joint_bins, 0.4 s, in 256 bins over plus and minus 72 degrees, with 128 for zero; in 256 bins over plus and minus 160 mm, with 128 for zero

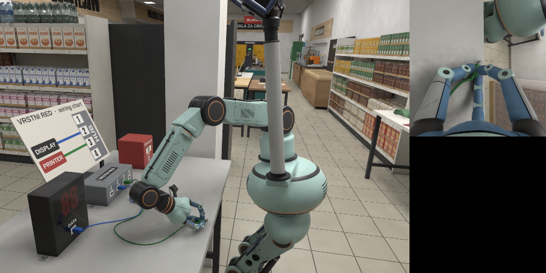R joints -65 69 65 1 95 -110, 118 406 19, -43 -68 -60, -89 20 41, 6, tips 0 -13 146, 5 3 143, -12 8 146. Torso joints 274. Base. Camera -285 1218 599, 42 -86 -29, -90 -44 2

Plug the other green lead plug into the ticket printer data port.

128 127 129 128 128 128 0 128 131 126 125 127 126 130 126 126 128 128 128 128
